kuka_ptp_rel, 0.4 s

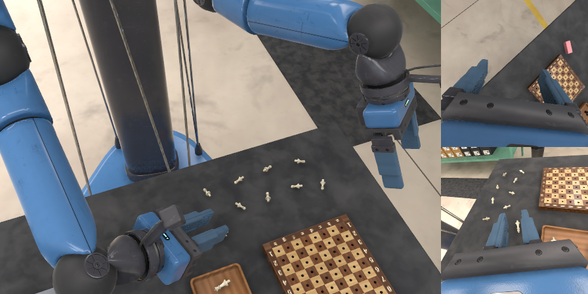R joints -21 26 49 60 -91 72, 438 125 64, -44 76 -49, 86 50 0, 27. L joints 36 -12 121 0 -78 -165, 397 443 117, 42 30 -86, 74 -65 13, 94. Torso joints 739. Camera 760 85 696, -60 10 -79, 16 99 0

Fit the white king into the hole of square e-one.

R: PTP_REL {A1 0.01, A2 -0.40, A3 1.62, A4 0.03, A5 -0.61, A6 1.03}
L: PTP_REL {A1 0.09, A2 0.05, A3 0.94, A4 0.05, A5 -0.96, A6 -0.09}
SET_torso({t1 -29.5})
